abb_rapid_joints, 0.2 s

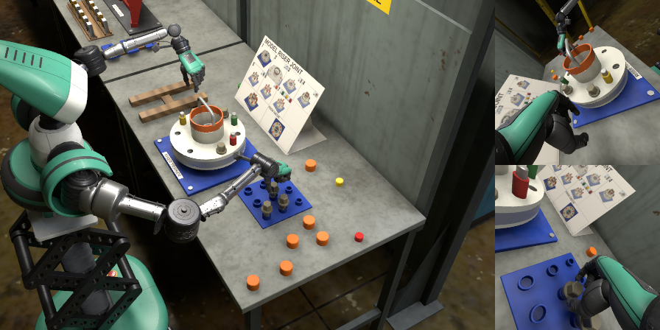R joints 81 47 -77 72 84 -51 -10, 652 -245 894, 0 -1 -100, 85 52 0, 23, tips 15 21 124, 15 73 126, 6 43 74, -10 40 66, -21 39 59. L joints 86 48 -66 62 109 -85 -65, 590 284 995, 0 1 -100, -21 98 1, 23, tips 15 -21 124, 15 -73 126, 6 -43 74, -10 -40 67, -22 -39 60. Torso joints 249. Base. Camera -23 -1310 2220, 34 63 -70, 88 -48 -1
T_ROB_R: MoveAbsJ [80.5,46.9,-77.2,71.7,84.2,-50.6,-9.6], vmax, fine, tool0;
T_ROB_R: g_MoveTo 22.5;
T_ROB_R: Set_thumb [15.0,20.9,124.1];
T_ROB_R: Set_index [15.4,73.4,125.7];
T_ROB_R: Set_middle [6.2,43.4,74.1];
T_ROB_R: Set_ring [-10.3,40.1,65.8];
T_ROB_R: Set_little [-21.2,38.9,59.4];
T_ROB_L: MoveAbsJ [86.2,48.2,-66.3,61.8,109.4,-84.7,-65.3], vmax, fine, tool0;
T_ROB_L: g_MoveTo 22.6;
T_ROB_L: Set_thumb [14.9,-20.6,124.1];
T_ROB_L: Set_index [15.2,-73.4,125.5];
T_ROB_L: Set_middle [6.0,-43.1,73.6];
T_ROB_L: Set_ring [-10.0,-40.5,66.5];
T_ROB_L: Set_little [-21.6,-38.7,59.9];
Set_torso [248.5];
Set_base [0.0,0.0,0.0];

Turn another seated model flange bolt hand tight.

T_ROB_R: MoveAbsJ [80.5,47.1,-77.2,72.1,84.1,-50.5,-9.3], vmax, fine, tool0;
T_ROB_R: g_MoveTo 22.3;
T_ROB_R: Set_thumb [15.1,20.8,124.2];
T_ROB_R: Set_index [15.3,73.3,125.6];
T_ROB_R: Set_middle [6.2,43.5,74.3];
T_ROB_R: Set_ring [-10.4,40.2,65.7];
T_ROB_R: Set_little [-20.8,38.8,59.5];
T_ROB_L: Set_thumb [15.0,-20.1,124.7];
T_ROB_L: Set_index [15.2,-73.2,125.6];
T_ROB_L: Set_middle [5.9,-43.4,73.7];
T_ROB_L: Set_ring [-10.0,-40.6,66.5];
T_ROB_L: Set_little [-21.4,-38.7,60.0];
Set_base [0.2,0.1,0.0];
